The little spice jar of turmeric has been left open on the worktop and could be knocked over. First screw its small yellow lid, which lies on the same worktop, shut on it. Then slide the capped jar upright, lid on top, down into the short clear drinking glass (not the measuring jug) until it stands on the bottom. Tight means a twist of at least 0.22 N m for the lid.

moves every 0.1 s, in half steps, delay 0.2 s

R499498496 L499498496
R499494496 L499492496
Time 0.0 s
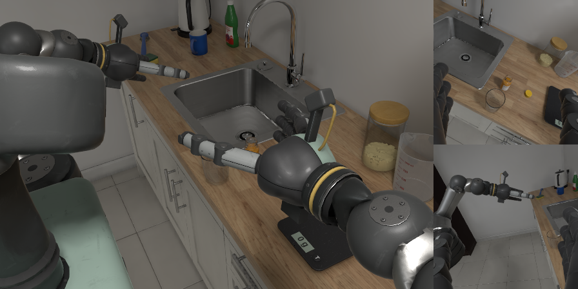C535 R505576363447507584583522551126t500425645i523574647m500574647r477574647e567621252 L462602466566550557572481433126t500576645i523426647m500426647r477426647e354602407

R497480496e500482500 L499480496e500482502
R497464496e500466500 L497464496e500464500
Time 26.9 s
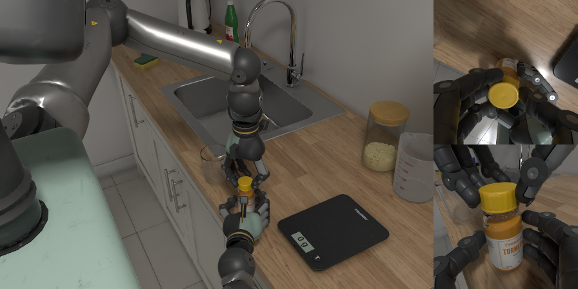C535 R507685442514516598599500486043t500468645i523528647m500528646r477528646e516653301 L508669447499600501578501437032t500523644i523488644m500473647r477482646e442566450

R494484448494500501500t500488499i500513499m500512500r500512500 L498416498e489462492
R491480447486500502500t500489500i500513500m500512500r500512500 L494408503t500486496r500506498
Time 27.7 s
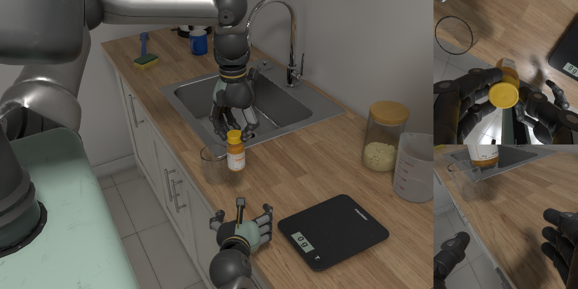C535 R504677421513542590599500486088t500446645i523553647m500552647r477552646e530653284 L500639460500600500578500438032t500523644i523488643m500474647r477483646e429557449

R496474474482500503500 L459498570e486502500
R497478480486500500500 L465502558e494504501
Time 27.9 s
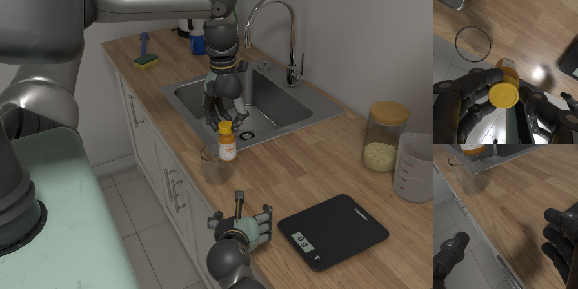C535 R503674417512550586599500486089t500446645i523553647m500553646r477552646e531652284 L495639469500600500578499438032t500523644i523488643m500474647r477483646e426557449

R498484486490500500500 L473506543
R498488490492500501500 L481508531
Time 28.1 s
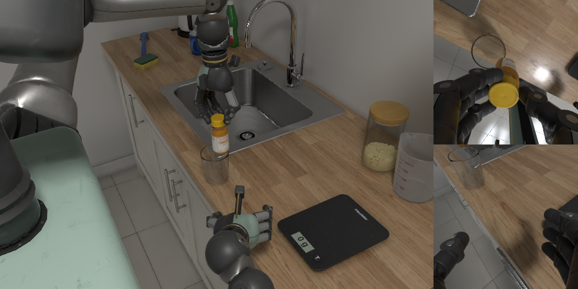C535 R503672416512554584599500486089t500446645i523553647m500553646r477552646e530652284 L492639475501600499578499438032t500523644i523488643m500473647r477483646e425557449

R499494492 L489512518
L493512507
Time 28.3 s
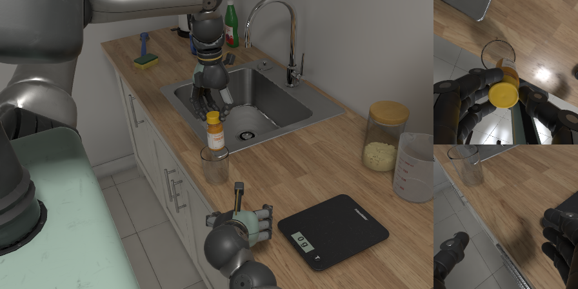C535 R503670414512557581599499486089t500446645i523553647m500553646r477552646e529653284 L489641480500600500578499437032t500523644i523488643m500473647r477483646e424558449

L496506501
hold
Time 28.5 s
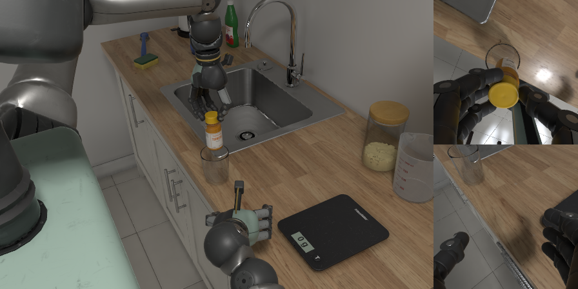C535 R503670414512557581599499486089t500446645i523553647m500553646r477552646e528654284 L489643482500600500578500438032t500523644i523488643m500474647r477483646e424559449

hold
hold
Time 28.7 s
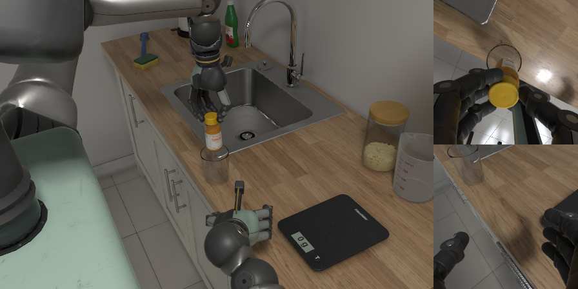C535 R503670414512557581599499486089t500446645i523553647m500553646r477552646e528654284 L489643482500600500578500438032t500523644i523488643m500474647r477483646e424559449

hold
R498498498
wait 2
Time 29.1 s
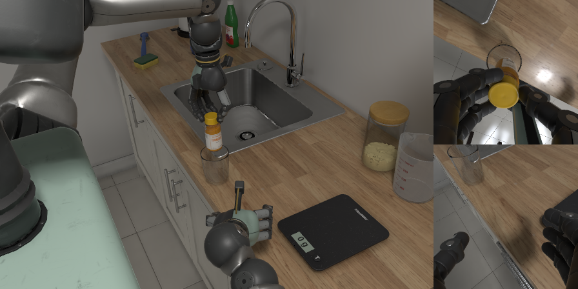C535 R503670414512557581599499486089t500446645i523553647m500553646r477552646e528654284 L489643482500600500578500438032t500523644i523488643m500474647r477483646e424559449

hold
L498508500
L497524505
